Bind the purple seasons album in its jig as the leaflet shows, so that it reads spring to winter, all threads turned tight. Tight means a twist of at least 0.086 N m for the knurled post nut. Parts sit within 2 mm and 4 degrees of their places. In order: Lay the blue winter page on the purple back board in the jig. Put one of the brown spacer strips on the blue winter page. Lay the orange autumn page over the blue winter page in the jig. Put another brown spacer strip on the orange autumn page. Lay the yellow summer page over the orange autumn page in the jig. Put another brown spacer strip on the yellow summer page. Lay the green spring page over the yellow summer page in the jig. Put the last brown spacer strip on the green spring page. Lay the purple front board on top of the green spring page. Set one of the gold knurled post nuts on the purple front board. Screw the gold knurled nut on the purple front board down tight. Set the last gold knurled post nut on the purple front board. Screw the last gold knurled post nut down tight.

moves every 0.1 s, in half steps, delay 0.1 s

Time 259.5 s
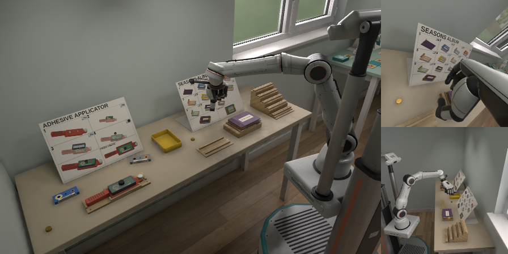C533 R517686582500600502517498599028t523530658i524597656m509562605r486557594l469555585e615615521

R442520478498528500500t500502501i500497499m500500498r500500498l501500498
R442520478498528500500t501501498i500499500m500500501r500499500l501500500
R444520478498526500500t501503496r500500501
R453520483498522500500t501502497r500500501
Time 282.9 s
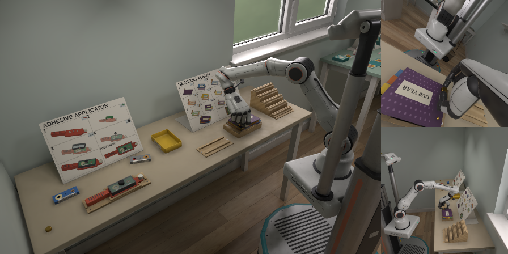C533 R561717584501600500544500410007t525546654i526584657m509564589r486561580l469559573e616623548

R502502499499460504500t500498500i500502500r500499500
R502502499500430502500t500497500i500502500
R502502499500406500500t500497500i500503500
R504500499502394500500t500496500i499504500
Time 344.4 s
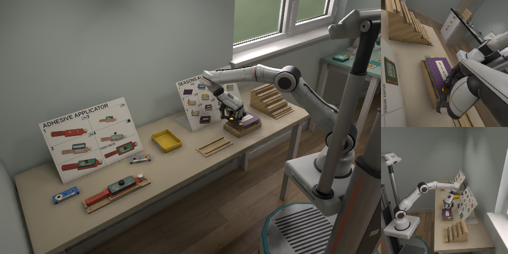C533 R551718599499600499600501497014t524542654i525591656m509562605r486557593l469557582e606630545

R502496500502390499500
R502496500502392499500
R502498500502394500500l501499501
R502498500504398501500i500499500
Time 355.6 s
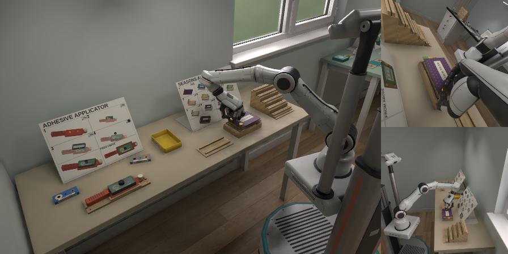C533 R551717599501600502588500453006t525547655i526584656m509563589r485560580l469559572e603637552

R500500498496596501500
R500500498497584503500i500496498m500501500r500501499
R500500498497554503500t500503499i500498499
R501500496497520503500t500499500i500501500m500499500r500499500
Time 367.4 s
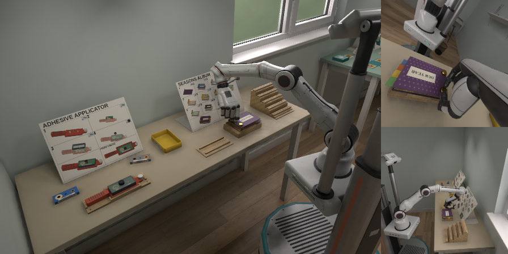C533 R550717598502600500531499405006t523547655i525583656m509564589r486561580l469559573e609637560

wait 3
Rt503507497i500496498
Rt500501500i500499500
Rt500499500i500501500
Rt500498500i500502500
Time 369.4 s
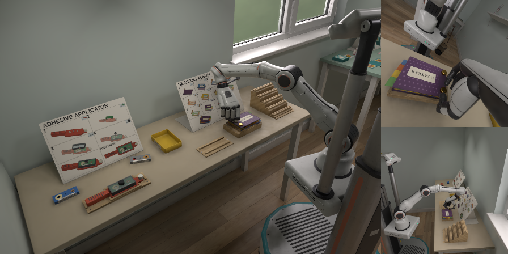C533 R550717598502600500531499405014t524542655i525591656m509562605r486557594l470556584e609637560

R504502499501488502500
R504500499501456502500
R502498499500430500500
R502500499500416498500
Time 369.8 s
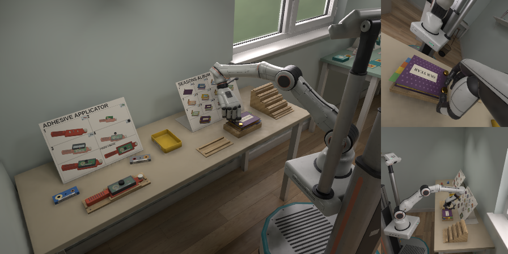C533 R550717599500600500551500414014t524542655i525591656m509562605r486557594l469556584e606638558

R502502499500410498500t500502499i500499500
R503500497500408498500t500505499i500495500
R505500497501408496500t500505500
R504498499501436496500i500495500
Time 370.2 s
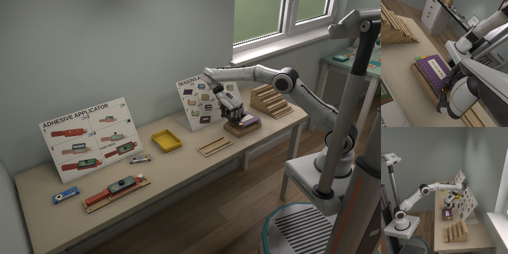C533 R551718599500600500594500465009t524545654i525589656m509562605r486557594l469556584e604634549

R502498499501474496500t500497500i500495500
R502500499502496499500i501495500
Ri500498500
Rt500503499i500498499m500500499r500500499
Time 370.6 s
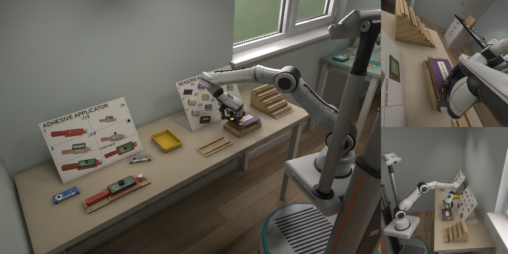C533 R551718599501600500599499485009t524543654i525584657m509562605r486557594l469556584e604633547

Rt501507498i501496497m500500496r500500496l501500497
Rt501510497i501493496m500499495l501501496
Rt501510497i501491496m500500495r500500496
Rt501510497i502491496m500500495r500500496l501501496
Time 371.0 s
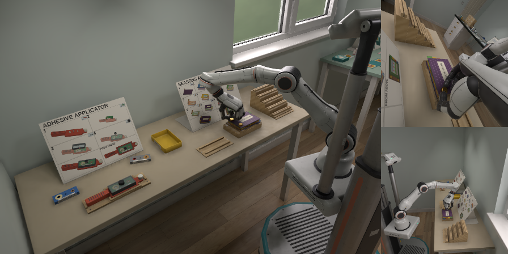C533 R551718599501600500599499484006t524545654i525583656m509561601r486557590l470556581e604633547

R502498499500502500500t501509497m500500496r500500496
R502498499500512500500t501510496m500500496r500501496l501501497
R502498499500524500500t501508497i501492497m500500496r499501496l500501497
R502498499500530500500t501505498i500496498m500500496r499501496l500501497
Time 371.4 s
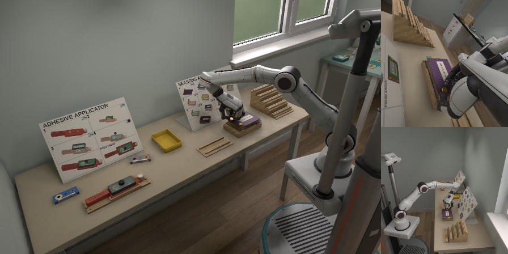C533 R551718599501600500598499478006t524546654i526583656m509562595r486557585l470558577e603635549

R502498499500534500500m500500496r499501496l500501497
R502500499500534500500m500501497r500501497l500501497
R502500499500534500500m500501497r500502498
R502500500500534502500t502506498i501495498m500502498r500502498
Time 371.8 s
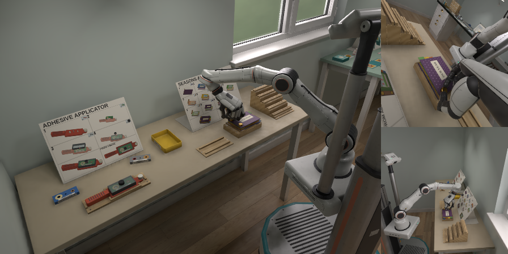C533 R551718599502600501589499455006t523546654i526583656m509562591r486558581l469559573e603638553

R502500500500534502500t503507497i501494497l500500499
R502500499500524500500t503508497i501492497r499502499
R502500499500510500500t503510496i501491496
hold
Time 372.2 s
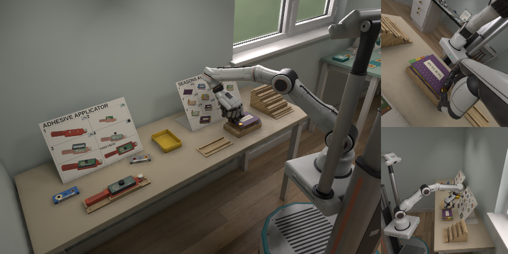C533 R550717598502600501578499438007t523546654i526583656m509564589r486561579l469559572e603639555

hold
Rt503507498i501494498
Rt500502500i500499500
Rt500499500i500501500
Rt500498500i500502500
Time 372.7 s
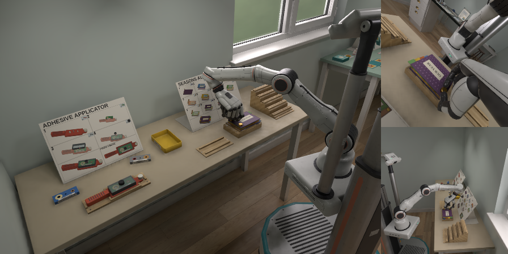C533 R550717599502600500578499437007t522546654i526583656m509564589r485561579l469559572e603639555

Rt501497500i500503500
Rt500497500
Rt500496500i499504500
Rt500498500i499504500m500499503r500499502l500499502
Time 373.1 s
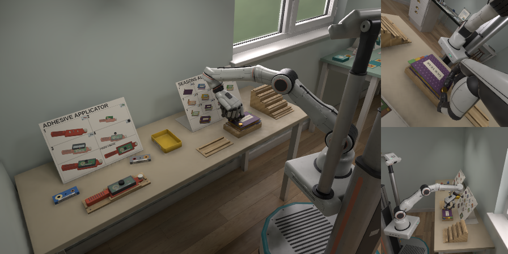C533 R550718598502600500578499437012t522543654i525586656m509564589r485561579l469559572e603639555

Rt501500500i499504500m500499508r501496505l501498505
Rm500499508r500497509l502496506
Rt502501500m500500509r500500506l501498507
Rm499500508r500500504
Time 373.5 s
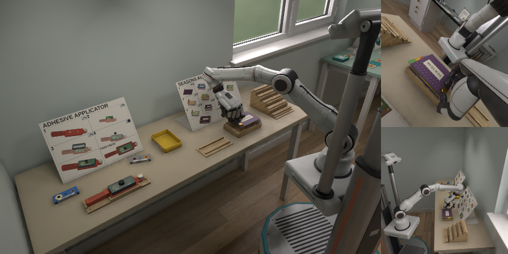C533 R550718598502600500578499437014t523542654i525591656m509563597r486557587l470556578e603639555

Rm499499507r500500503l501500505
Rm500500503r500500503l501500502
Rm500500502r500500503l501500503
Rr500500503
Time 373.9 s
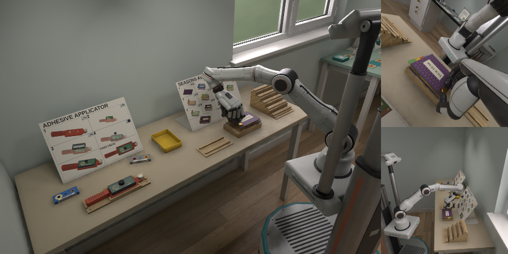C533 R550718598502600500578499437014t524542654i524591656m509562604r486558591l470556583e603639555

hold
Rr500499502
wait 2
R505490497t500497500i500503500
R505480497500498502500
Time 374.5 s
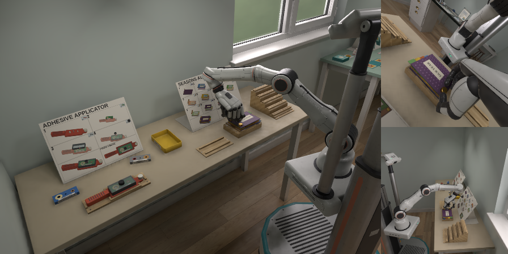C533 R550718598502600500578499437014t524542654i524591656m509562605r486557594l470556585e604639555

R506472493500490502500t499492501i499508500
R509472490500482500500t498491503i498509502
R512474484500474500500
R516478483500468500500
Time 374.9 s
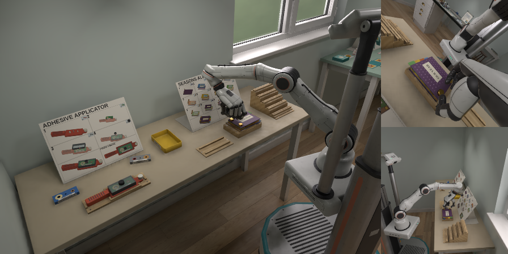C533 R551712597500600500584500445027t523533656i523601658m509562605r486557594l470556585e605634551

R517474481500466500500t500499500
R515468481500466498500
R515460481500466498500
R517456481500466500500
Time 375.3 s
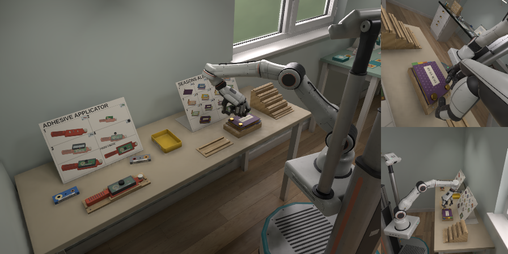C533 R554706593500600500595500469030t523531656i523602658m509562605r486557594l470556585e609627544

R517450479500466500500
R515450479500468500500
R514456485500472498500
R511466488500478498500
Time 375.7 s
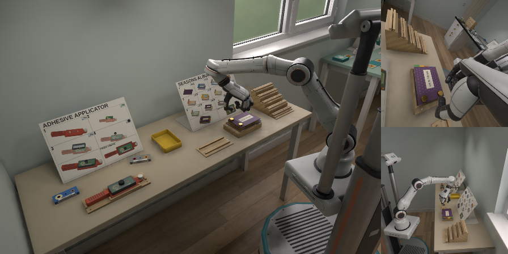C533 R557696589499600500600501494030t523531656i523602658m509562605r486557594l470556585e616619537

R506482491500488498500
hold
hold
hold
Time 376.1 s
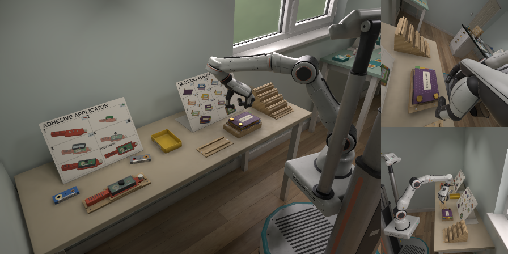C533 R558693588500600500600500502030t523531656i523602658m509562605r486557594l470556585e617618536

hold
hold
hold
hold
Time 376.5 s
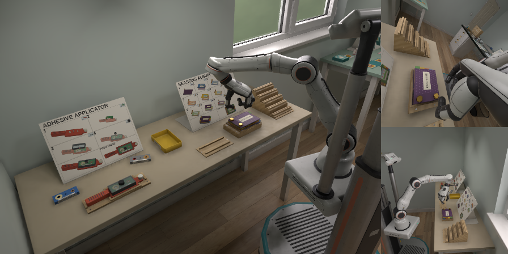C533 R558693588500600500600500501030t523531656i523602658m509562605r486557594l470556585e616618536

hold
hold
hold
hold
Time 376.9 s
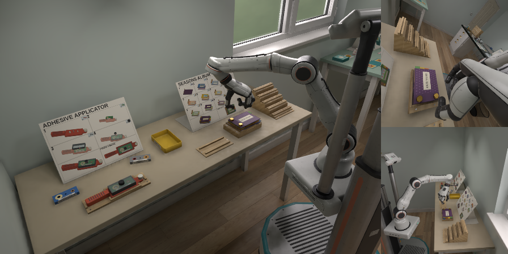C533 R558693588500600500600500501030t523531656i523602658m509562605r486557594l470556585e616618536

done
